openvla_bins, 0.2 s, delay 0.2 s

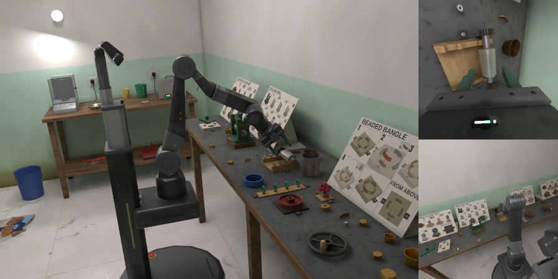R 338 46 1695, 62 68 38, 74 -67 -1, 64. Base. Camera 688, -8 -95 -32

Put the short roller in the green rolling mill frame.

133 133 132 127 127 128 148 128 128 128
